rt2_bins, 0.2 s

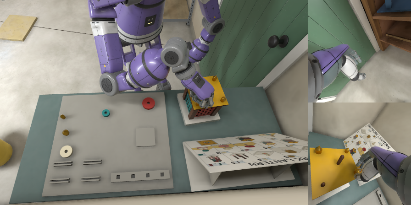R 479 -3 1002, 11 6 -99, 88 47 12, 25, tips 15 26 124, 23 66 126, 6 66 125, -10 41 66. L 168 302 471, -5 -6 -100, -64 -77 8, 40, tips 15 -19 124, 21 -74 125, 4 -74 125, -12 -75 122. Base. Camera 682 -299 1572, -41 22 -89, 43 90 2

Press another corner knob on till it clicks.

0 128 128 128 128 128 128 214 128 130 128 128 126 128 128 126 128 128 128 128 128 128 128 128 128 128 148 128 128 128 128 128 128 128 128 128 128 128 128 128 128 128
